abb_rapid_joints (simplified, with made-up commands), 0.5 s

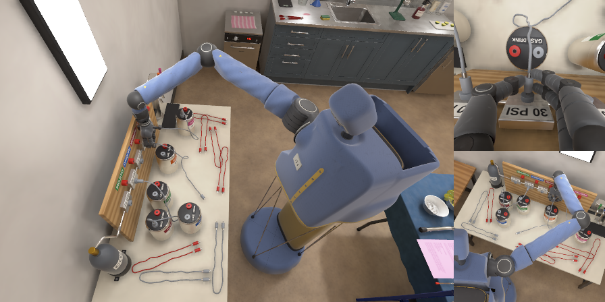R joints 104 59 -117 86 -77 9 45, 775 -579 294, -4 1 -100, 32 95 0, 9, tips 0 -18 176, 15 11 178, -15 16 178. Torso joints 817. Base. Camera 657 349 1460, -21 -53 -82, -95 29 6
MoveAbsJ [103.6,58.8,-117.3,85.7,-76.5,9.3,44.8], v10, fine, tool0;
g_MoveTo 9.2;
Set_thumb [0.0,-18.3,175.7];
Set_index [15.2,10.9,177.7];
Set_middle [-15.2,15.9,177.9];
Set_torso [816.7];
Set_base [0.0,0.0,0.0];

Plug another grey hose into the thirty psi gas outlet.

MoveAbsJ [103.5,58.3,-117.2,84.6,-76.4,9.5,44.3], v10, fine, tool0;
g_MoveTo 0.0;
Set_thumb [0.0,5.0,164.9];
Set_index [15.2,-7.9,168.9];
Set_middle [-15.2,-3.4,169.9];
